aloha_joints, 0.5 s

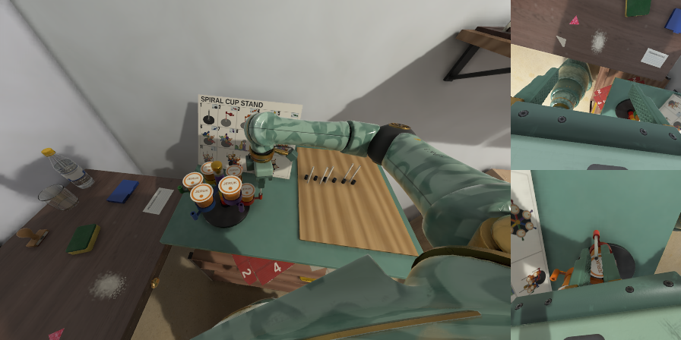R joints 72 39 -77 106 110 -113 25, 444 -170 126, 0 0 -100, -97 24 0, 17. L joints 112 78 -83 116 -130 141 -131, 361 387 347, 0 0 -100, 89 -45 0, 110. Torso joints 382. Base. Camera 124 -28 577, 62 -24 -75, -36 -93 0
[1.956, 1.368, -1.450, 2.033, -2.271, 2.453, -2.280, 1.00, 1.264, 0.686, -1.348, 1.847, 1.925, -1.979, 0.444, 0.16, 0.382, 0.000, 0.000, 0.000]

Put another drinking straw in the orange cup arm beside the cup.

[1.956, 1.367, -1.450, 2.033, -2.271, 2.453, -2.279, 1.00, 1.352, 0.878, -1.311, 1.926, 2.081, -2.035, 0.371, 0.16, 0.382, 0.000, 0.000, 0.000]
